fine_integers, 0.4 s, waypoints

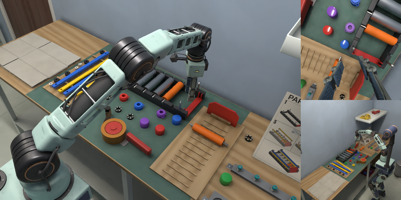R 657 -120 172, 1 0 -100, 76 65 0, 47. Base. Camera -99 -469 924, 57 42 -70, 61 -79 2
65721,-12017,17181,13138,28449,3,4735,0,0,0

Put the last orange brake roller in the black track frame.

64108,-16854,15136,17182,26220,0,4737,-5,1,0
